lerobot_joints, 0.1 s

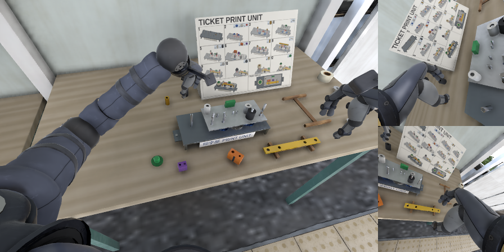R joints 85 61 -69 124 68 -81 52, 508 -199 1054, 0 0 -100, 98 17 0, 54, tips 15 12 124, 24 81 125, 6 81 125, -10 40 66, -21 39 59. L joints 51 30 -39 105 30 -93 23, 615 192 965, 9 17 -98, -97 24 -4, 47, tips 14 -16 125, 23 -77 125, 6 -78 125, -10 -40 66, -21 -39 59. Torso joints 670. Base. Head 18 50. Camera 135 41 1379, 61 19 -77, 31 -95 1
{"right_j1.pos": 85.0, "right_j2.pos": 61.0, "right_j3.pos": -69.0, "right_j4.pos": 123.8, "right_j5.pos": 68.0, "right_j6.pos": -81.5, "right_j7.pos": 51.7, "right_grip.pos": 56, "right_thumb_x.pos": 14.7, "right_thumb_y.pos": 12.1, "right_thumb_z.pos": 124.2, "right_index_x.pos": 23.7, "right_index_y.pos": 81.2, "right_index_z.pos": 125.4, "right_middle_x.pos": 6.1, "right_middle_y.pos": 81.2, "right_middle_z.pos": 124.9, "right_ring_x.pos": -10.1, "right_ring_y.pos": 40.1, "right_ring_z.pos": 66.0, "right_little_x.pos": -21.1, "right_little_y.pos": 39.5, "right_little_z.pos": 59.4, "left_j1.pos": 51.4, "left_j2.pos": 30.2, "left_j3.pos": -39.1, "left_j4.pos": 104.8, "left_j5.pos": 29.6, "left_j6.pos": -92.8, "left_j7.pos": 23.1, "left_grip.pos": 48, "left_thumb_x.pos": 14.5, "left_thumb_y.pos": -16.0, "left_thumb_z.pos": 124.6, "left_index_x.pos": 23.2, "left_index_y.pos": -77.4, "left_index_z.pos": 125.3, "left_middle_x.pos": 6.3, "left_middle_y.pos": -77.6, "left_middle_z.pos": 125.0, "left_ring_x.pos": -10.1, "left_ring_y.pos": -39.9, "left_ring_z.pos": 66.3, "left_little_x.pos": -21.2, "left_little_y.pos": -39.4, "left_little_z.pos": 59.2, "t1.pos": 670.4, "forward.pos": 0.0, "left.pos": 0.0, "turn_left.pos": 0.0, "pan.pos": 17.9, "tilt.pos": 50.0}

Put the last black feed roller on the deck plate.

{"right_j1.pos": 85.0, "right_j2.pos": 61.0, "right_j3.pos": -69.0, "right_j4.pos": 123.8, "right_j5.pos": 68.0, "right_j6.pos": -81.4, "right_j7.pos": 51.6, "right_grip.pos": 56, "right_thumb_x.pos": 14.7, "right_thumb_y.pos": 12.2, "right_thumb_z.pos": 124.2, "right_index_x.pos": 23.7, "right_index_y.pos": 81.4, "right_index_z.pos": 125.4, "right_middle_x.pos": 6.1, "right_middle_y.pos": 81.4, "right_middle_z.pos": 124.9, "right_ring_x.pos": -10.2, "right_ring_y.pos": 40.3, "right_ring_z.pos": 65.2, "right_little_x.pos": -20.8, "right_little_y.pos": 39.5, "right_little_z.pos": 59.6, "left_j1.pos": 52.1, "left_j2.pos": 29.1, "left_j3.pos": -37.2, "left_j4.pos": 99.4, "left_j5.pos": 28.0, "left_j6.pos": -93.4, "left_j7.pos": 27.5, "left_grip.pos": 49, "left_thumb_x.pos": 14.5, "left_thumb_y.pos": -15.9, "left_thumb_z.pos": 124.6, "left_index_x.pos": 23.2, "left_index_y.pos": -77.5, "left_index_z.pos": 125.2, "left_middle_x.pos": 6.3, "left_middle_y.pos": -77.7, "left_middle_z.pos": 124.9, "left_ring_x.pos": -10.1, "left_ring_y.pos": -39.8, "left_ring_z.pos": 66.3, "left_little_x.pos": -20.8, "left_little_y.pos": -39.4, "left_little_z.pos": 59.3, "t1.pos": 670.4, "forward.pos": 0.0, "left.pos": 0.0, "turn_left.pos": 0.0, "pan.pos": 17.9, "tilt.pos": 50.0}
